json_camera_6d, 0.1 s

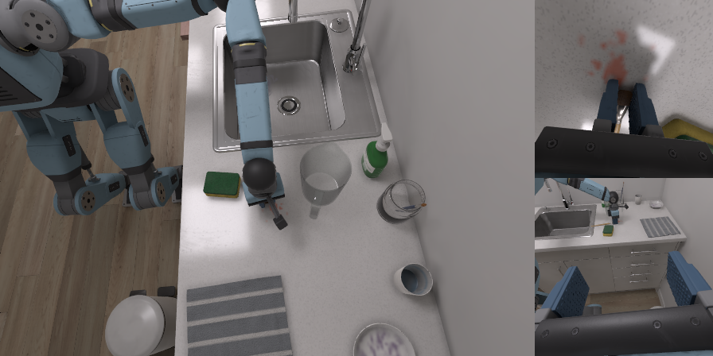R -814 -12 492, 99 6 11, 1 85 -53, 94. L -3 58 814, 8 39 92, -97 25 -2, 17. Camera 783, -8 -39 -92
{"right": {"position": [-0.814, -0.012, 0.492], "rotation": [0.132, -0.527, -0.840, 0.006, 0.847, -0.531], "gripper": 0.094}, "left": {"position": [-0.003, 0.058, 0.814], "rotation": [0.240, 0.887, -0.395, -0.967, 0.253, -0.020], "gripper": 0.017}}

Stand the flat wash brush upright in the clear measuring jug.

{"right": {"position": [-0.814, -0.012, 0.492], "rotation": [0.132, -0.527, -0.840, 0.006, 0.847, -0.531], "gripper": 0.094}, "left": {"position": [-0.004, 0.052, 0.801], "rotation": [0.240, 0.887, -0.395, -0.967, 0.253, -0.020], "gripper": 0.000}}
